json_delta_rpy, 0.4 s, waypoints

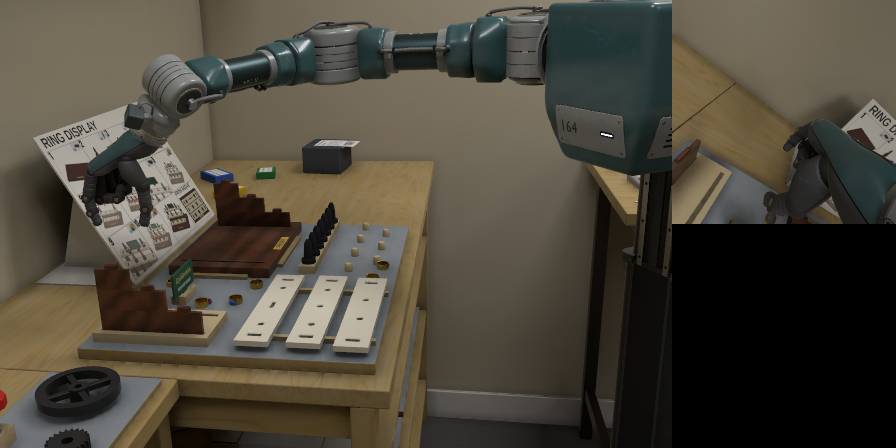R 712 -307 162, -1 0 -100, 85 -52 -1, 41, tips 15 8 124, 15 85 125, 6 43 74, -10 40 66, -21 39 59. Base. Camera 782 802 478, -34 -89 -30, -93 37 -4

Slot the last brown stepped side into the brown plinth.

{"arm": {"position": {"x": 26.1, "y": 92.4, "z": -11.9}, "rotation": {"roll": -0.1, "pitch": -0.1, "yaw": 0.0}, "grip": 0.42, "thumb": {"thumb_x": 0.0, "thumb_y": 0.2, "thumb_z": 0.1}, "index": {"index_x": 0.0, "index_y": 0.2, "index_z": 0.0}, "middle": {"middle_x": 0.0, "middle_y": 0.0, "middle_z": 0.1}, "ring": {"ring_x": 0.0, "ring_y": -0.1, "ring_z": 0.0}, "little": {"little_x": 0.5, "little_y": -0.7, "little_z": -0.6}}, "base": {"forward": 0.0, "left": 0.1, "turn_left": 0.0}}
